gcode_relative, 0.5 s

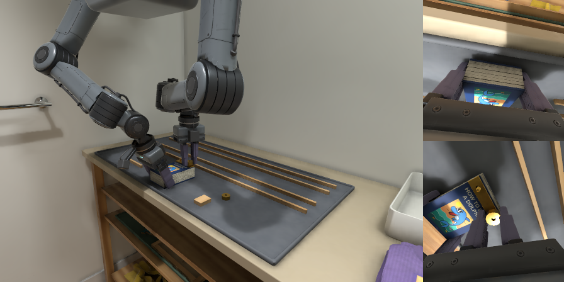R 141 -15 67, 0 0 -100, 96 -28 0, 24. L 44 11 23, 39 -1 -92, 2 100 0, 84. Base. Camera -378 -634 372, 68 68 -28, 71 -71 1

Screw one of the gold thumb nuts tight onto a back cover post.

T1 G91 G1 X-0.2 Y0.2 Z-0.2 A0.0 B0.0 C-24.5 S16.0
T2 G91 G1 X0.0 Y0.0 Z0.0 A0.0 B0.0 C0.0 S71.0
